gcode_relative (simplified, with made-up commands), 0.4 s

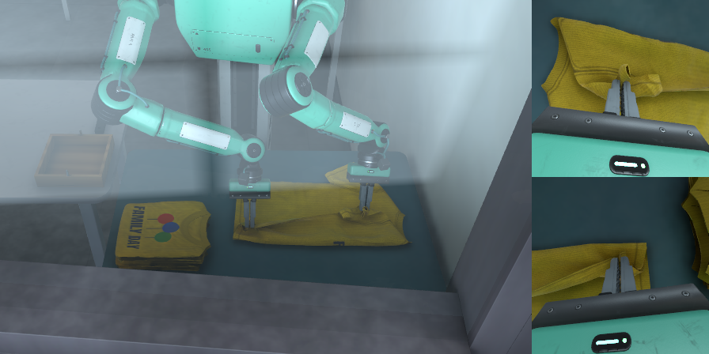R 502 114 39, 52 10 -85, 17 -98 -1, 3. L 398 425 54, 50 3 -86, 16 -99 6, 4. Base. Camera 1554 274 1230, -72 -8 -69, -14 99 3

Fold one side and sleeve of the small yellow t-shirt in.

T1 G91 G1 X-1.3 Y-0.6 Z-1.0 A0.2 B-0.5 C0.0 S1.7
T2 G91 G1 X-2.9 Y-0.6 Z-3.4 A0.0 B-0.7 C0.1 S0.0
